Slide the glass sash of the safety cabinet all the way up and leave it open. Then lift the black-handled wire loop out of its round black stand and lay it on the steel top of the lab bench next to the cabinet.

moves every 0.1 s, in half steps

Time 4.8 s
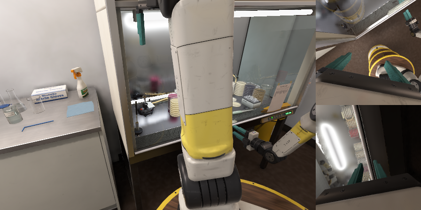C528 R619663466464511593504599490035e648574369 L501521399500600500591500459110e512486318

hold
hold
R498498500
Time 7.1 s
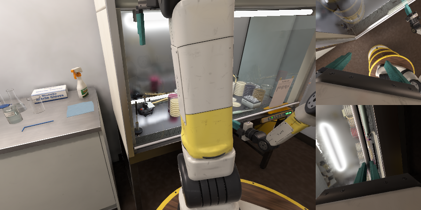C528 R615652476465512593504599488013e644569371 L501521399500600500591500459110e512486318

R498376502
R498372502
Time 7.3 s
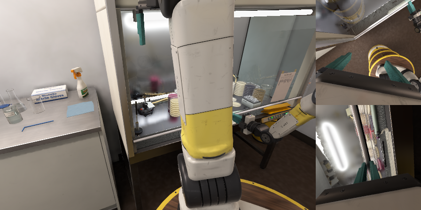C528 R615640476465513593504599488013e643558368 L501521399500600500591500459110e512486318

R498376502 L502508500504498502500
R500376502 L507526509508492505500
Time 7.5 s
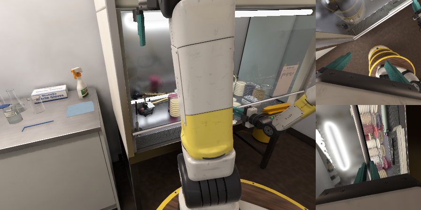C528 R615628476465513593504599488013e643548365 L501523400499600501592502461110e512486317

R500376502 L510544517511488507495
R500374502 L511560523517484510500
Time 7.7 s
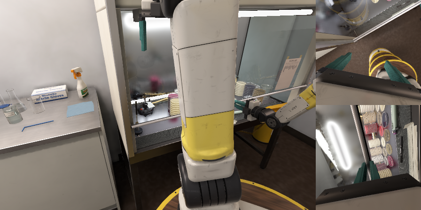C528 R615617476465513593504599488013e642539361 L502529402495600506594506466110e513486314

R500374502 L511570527521480512491
R500372502 L511574527523478513500
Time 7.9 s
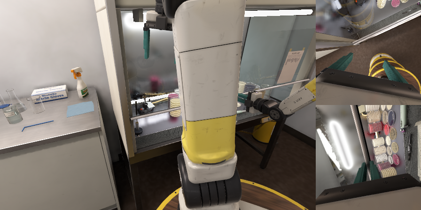C528 R615605476465513593504599487013e640531356 L504538406490599513596513475101e513486311

R500372502 L511574527523478513496
R500372502 L509572525523478513500
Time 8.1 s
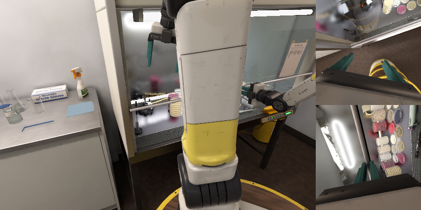C528 R615593476465513593504599487013e638523351 L505546409483597520597520485097e514486308

R500372502 L507568523525478513496
R500372502 L506566519524476515500
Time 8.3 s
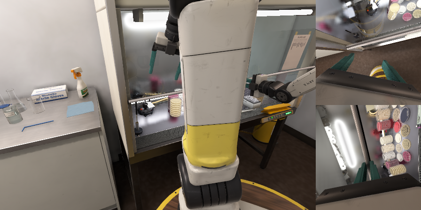C528 R615581476464513593505599487013e637517346 L506554412476593527596526495093e515486306

R500370502 L506564517523476515496
R500370502 L504562515523478513500
